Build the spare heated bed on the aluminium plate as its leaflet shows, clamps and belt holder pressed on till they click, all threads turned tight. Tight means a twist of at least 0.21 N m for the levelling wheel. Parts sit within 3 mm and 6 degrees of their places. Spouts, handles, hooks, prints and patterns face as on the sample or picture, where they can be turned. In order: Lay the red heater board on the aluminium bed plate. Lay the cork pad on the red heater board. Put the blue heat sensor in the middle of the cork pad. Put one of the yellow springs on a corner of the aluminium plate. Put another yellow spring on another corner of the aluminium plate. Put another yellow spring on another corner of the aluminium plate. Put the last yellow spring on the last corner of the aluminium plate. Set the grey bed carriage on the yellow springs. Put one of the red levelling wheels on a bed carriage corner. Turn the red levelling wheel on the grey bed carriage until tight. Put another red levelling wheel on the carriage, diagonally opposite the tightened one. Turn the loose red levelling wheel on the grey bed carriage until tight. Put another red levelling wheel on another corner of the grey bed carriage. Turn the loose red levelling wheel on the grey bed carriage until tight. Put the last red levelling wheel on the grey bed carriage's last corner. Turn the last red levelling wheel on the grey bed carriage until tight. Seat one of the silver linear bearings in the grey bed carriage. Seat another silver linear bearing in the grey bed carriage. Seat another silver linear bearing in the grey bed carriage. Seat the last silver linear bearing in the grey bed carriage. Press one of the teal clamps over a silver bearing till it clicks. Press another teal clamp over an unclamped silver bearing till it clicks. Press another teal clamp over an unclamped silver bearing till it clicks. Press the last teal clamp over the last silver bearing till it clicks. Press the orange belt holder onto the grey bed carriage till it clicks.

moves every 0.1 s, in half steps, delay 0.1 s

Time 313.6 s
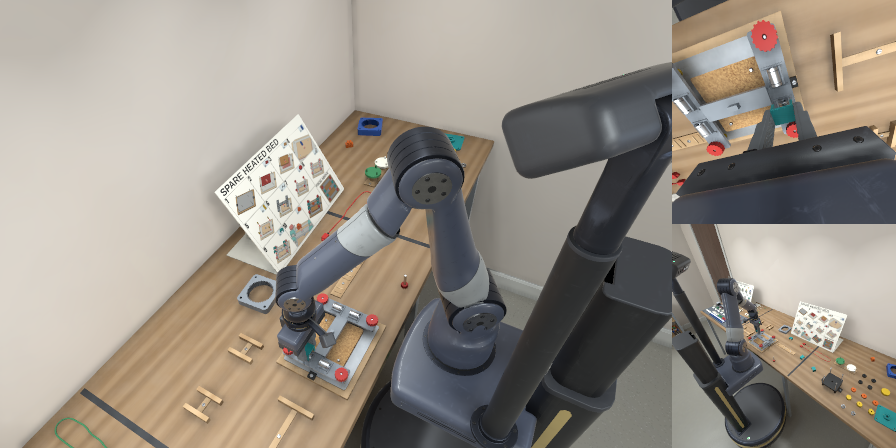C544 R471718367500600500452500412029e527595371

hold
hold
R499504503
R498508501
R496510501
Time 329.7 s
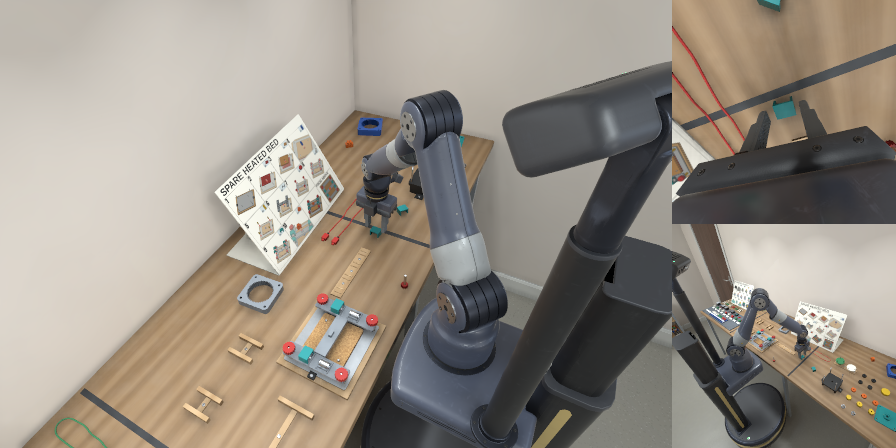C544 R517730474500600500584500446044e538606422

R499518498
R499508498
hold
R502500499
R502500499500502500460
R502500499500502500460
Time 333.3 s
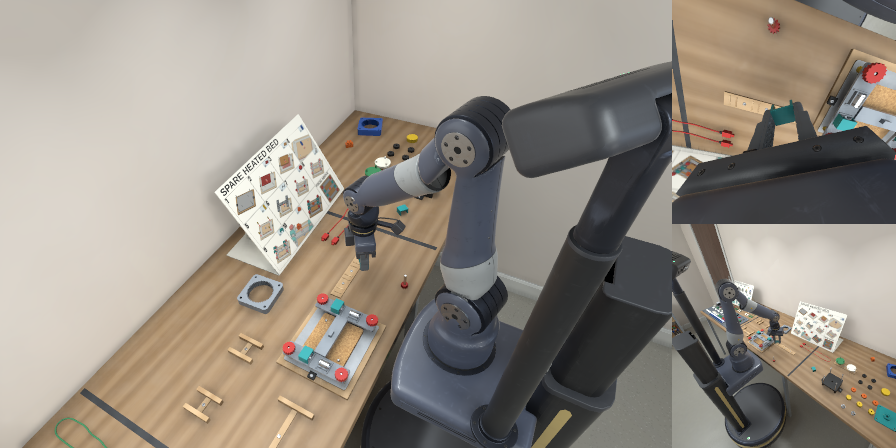C544 R505711421500600501502501400029e547591384

R477504394498556501500
R477512400496554501500
R479520414496546501500
R486526441498532501500
R493528468498518501500
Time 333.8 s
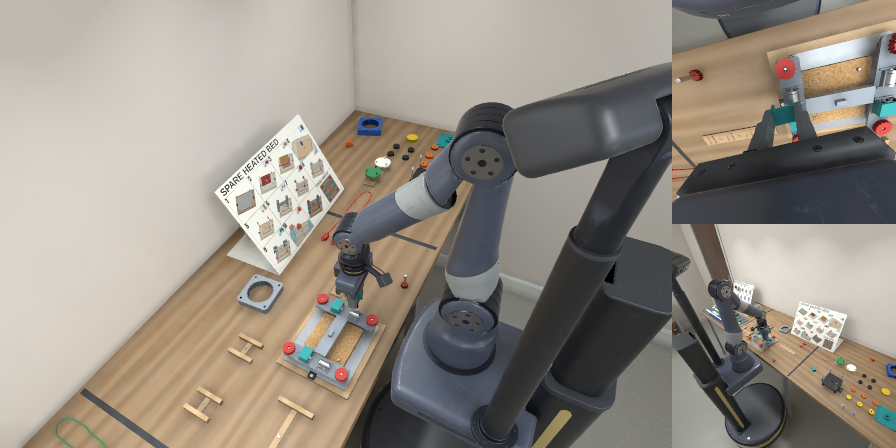C544 R500714396501600500456501410029e550590377

R497518491
hold
R500500500
hold
hold
R500504500
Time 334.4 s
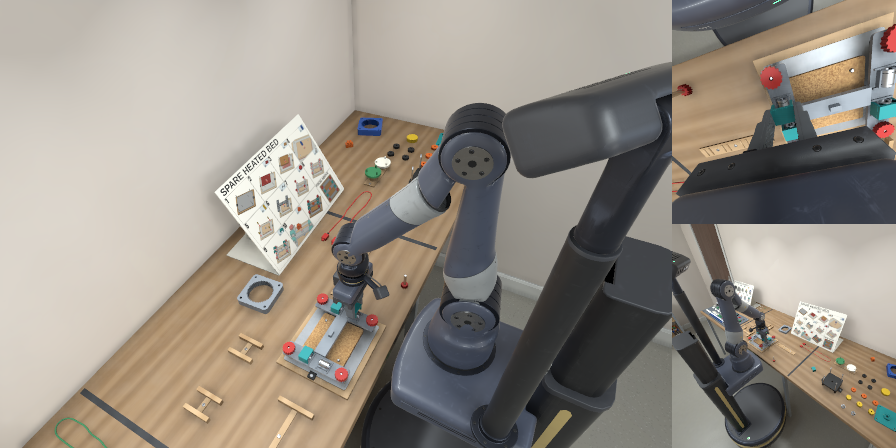C544 R499717393500600500452500413029e546590378

R500508500
R500510500
R500510500
R500510500
R500510500
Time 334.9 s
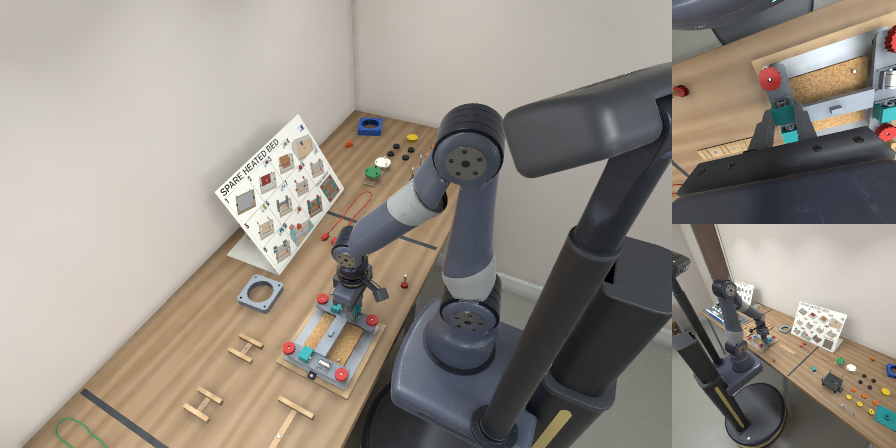C544 R499719393500600500452500412029e544591378

R501508502
R501510502
R501512502500500500500
R501514502
hold
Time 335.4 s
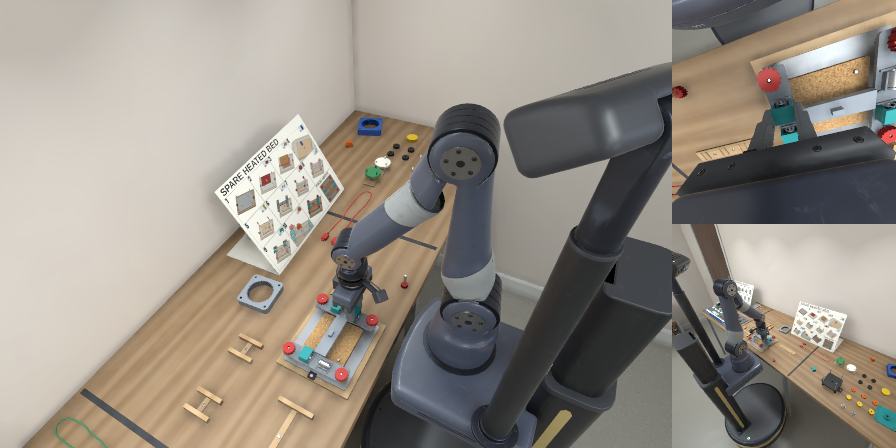C544 R499720393501600500451500413029e542591379

hold
R501506502
R501498502500500500500
R501496502
hold
R503502501498500501500
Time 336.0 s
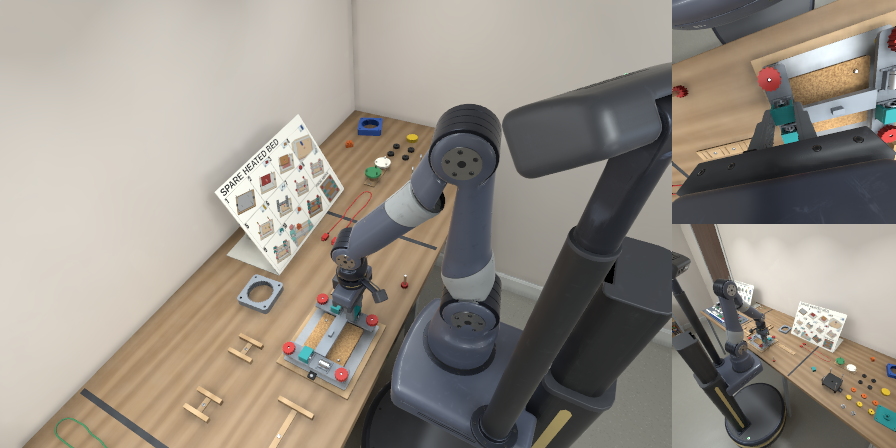C544 R499720393501600500451501413029e543591379

R503504501
R501506502
R500508500
R500508500
R501506502
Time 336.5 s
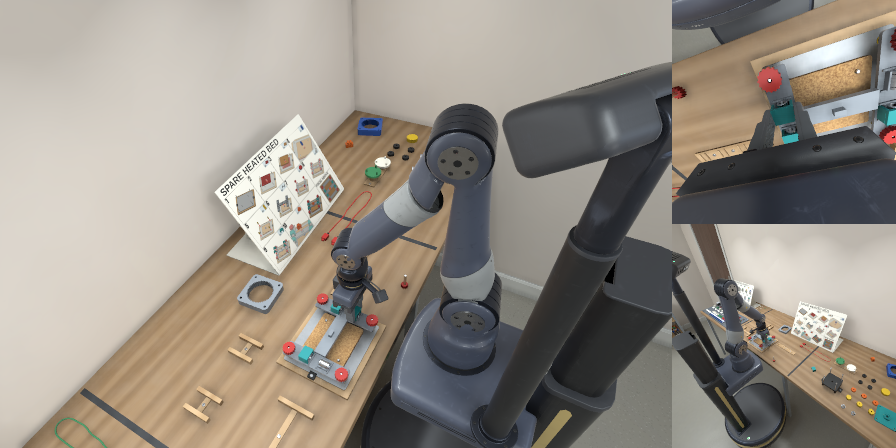C544 R499721393501600499451500413029e541591379

hold
hold
R500508500
R500514500
R500522500
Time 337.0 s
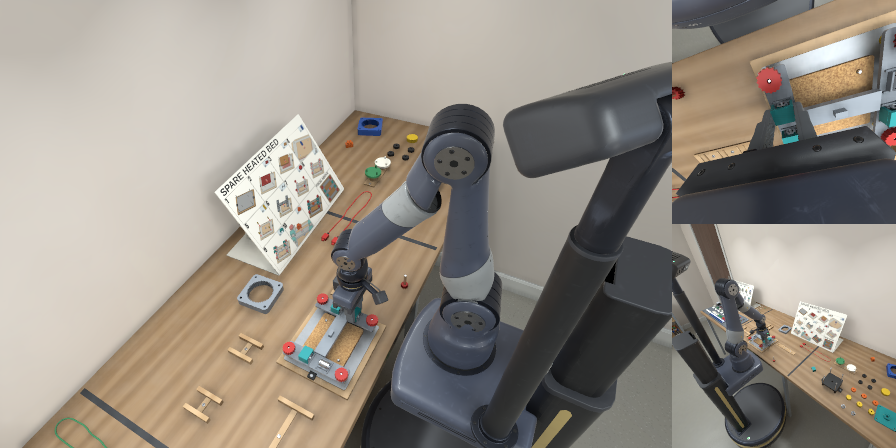C544 R499722393501600500451500413029e540591380

R502530499
R501530502
hold
R501520502
R501510502
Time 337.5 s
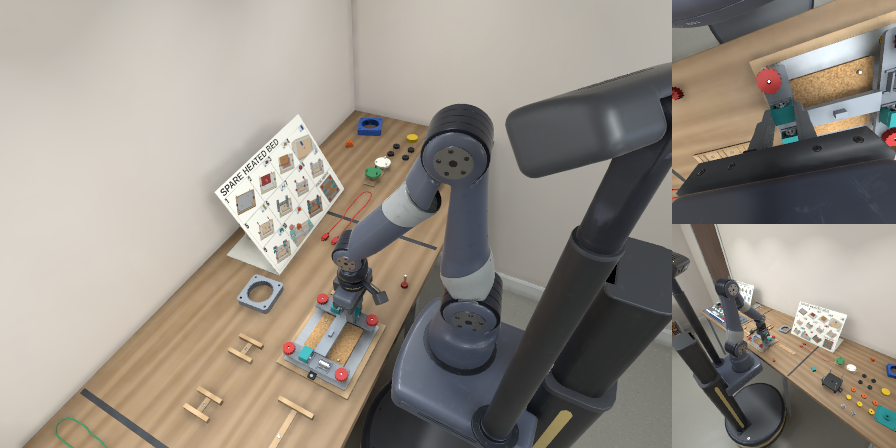C544 R499722393500600499451500413029e539591380

R501502502
R501496502
hold
hold
R501496502500500500510
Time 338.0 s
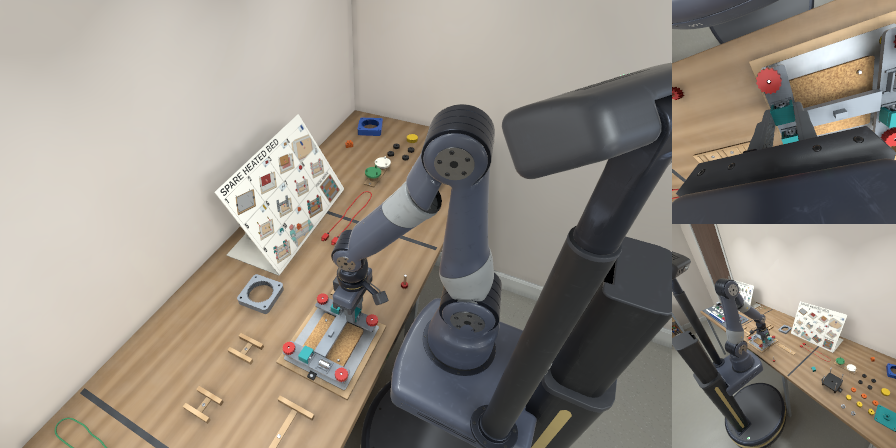C544 R499722393501600499451500413029e540592380

R501496502500500500509
hold
hold
R502496499
R502482499
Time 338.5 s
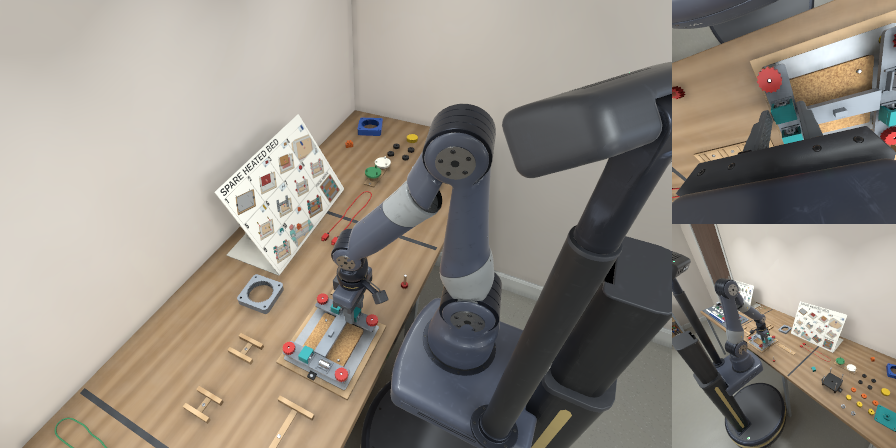C544 R499722393501600499451500413038e541591379

R503468503
R508458518500502500500
R515458537500506500506
R525468568500512500500
R535480591501516497500
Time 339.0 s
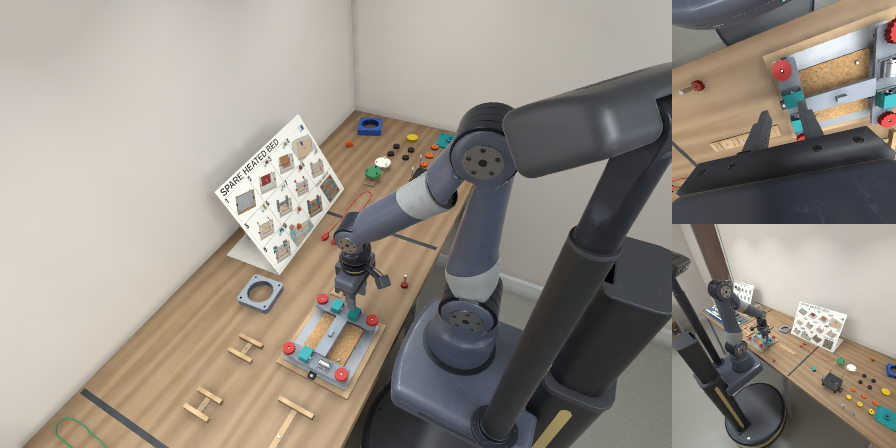C544 R501713399500600499449500414044e550590377

R541492602501518497500
R541498602502518499500
R541500602500518500500
R542500604502518499500
R542502606502518499500
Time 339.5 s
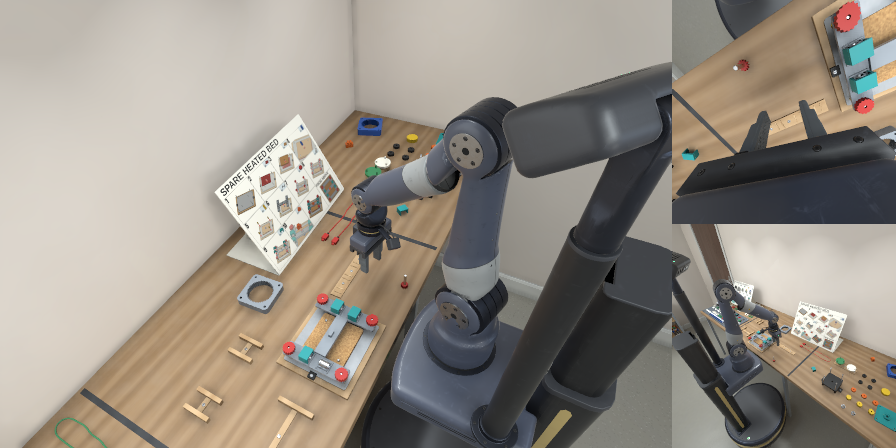C544 R512711426500600499435499424044e550590382

R542502604502516499500
R542502604502518499500
R541502602502518499500
R541500602502518499500
R539500603502518499500
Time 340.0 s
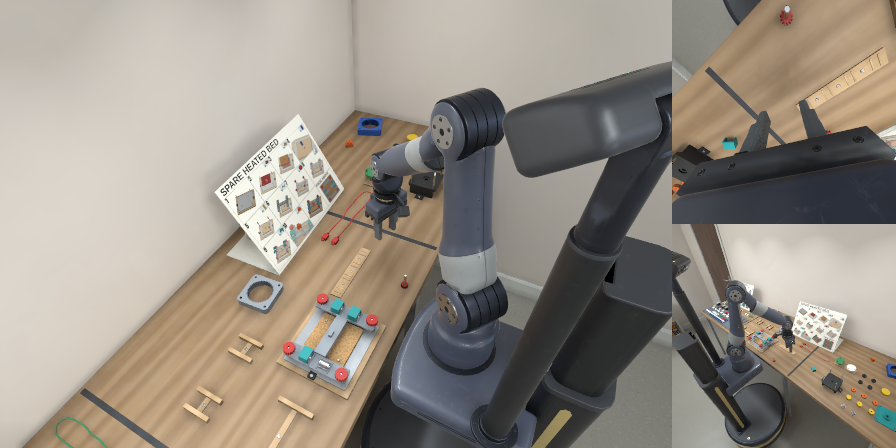C544 R523711453500600499424499436044e547593396

R539502603502518499500
R541502602502516499500
R540502600502516499500
R540506598502518499500
R537512595502518499500
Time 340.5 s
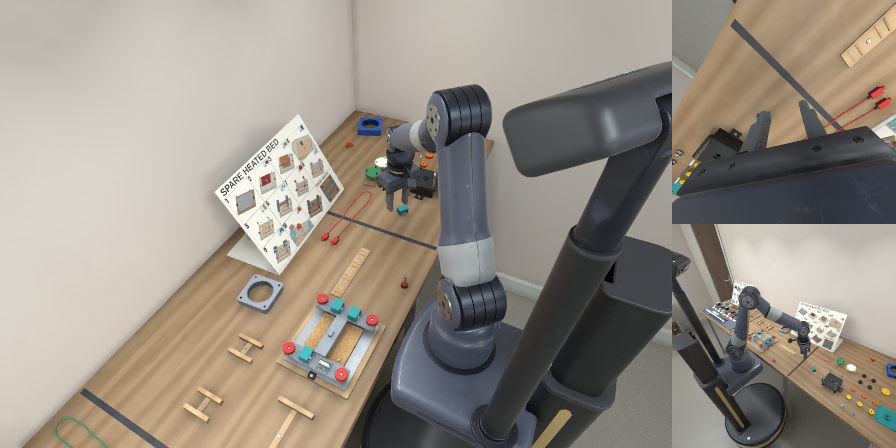C544 R534711481500600500414500449044e548600414

R533520584500514500500
R525536561500510500500
R515548539502508499500
R506548517
R501538504
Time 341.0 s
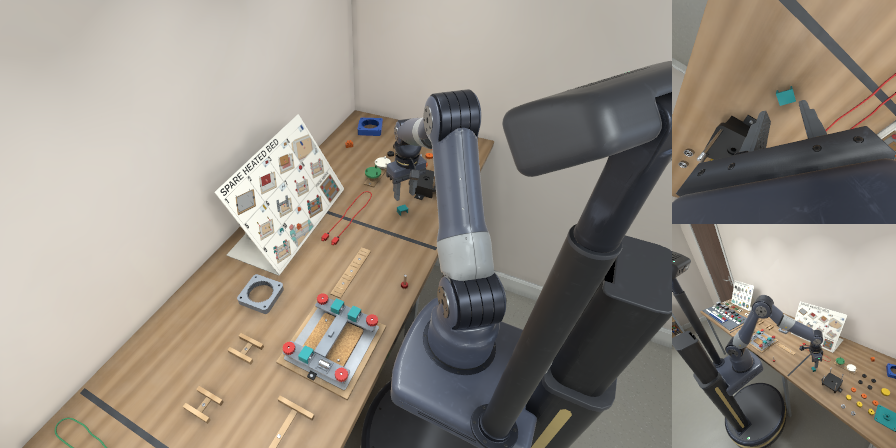C544 R541720499500600499409500459044e550610431

R499522498
hold
hold
hold
R499510496
R497522492
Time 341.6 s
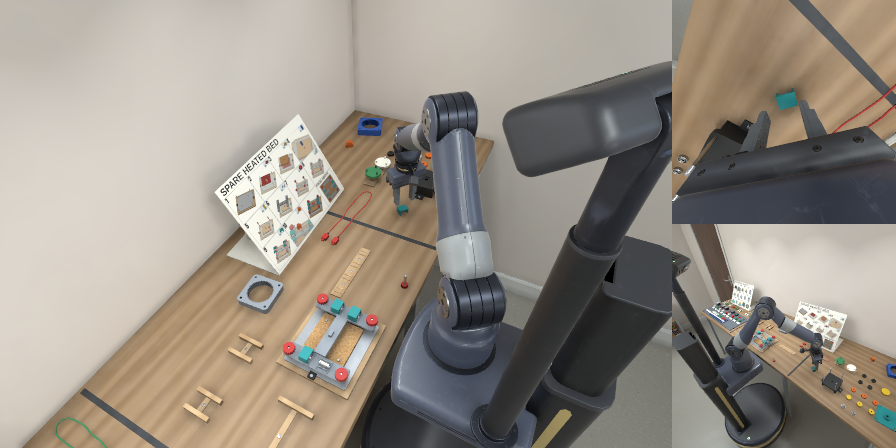C544 R541724499500600500409500459044e550612434

R495530491
R496532493
R498528494
R499518498
R499508498
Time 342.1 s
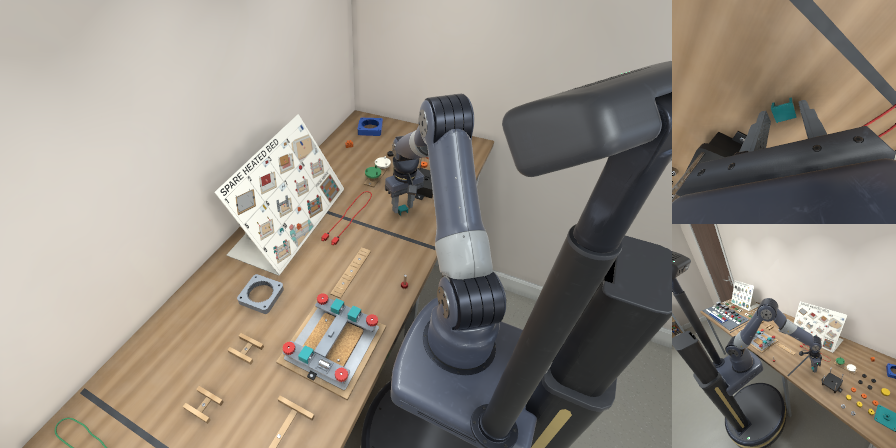C544 R540732497500600500409500459044e549615436

hold
hold
R500498500500500500460
R500498500500500500460
R502500499500500500460
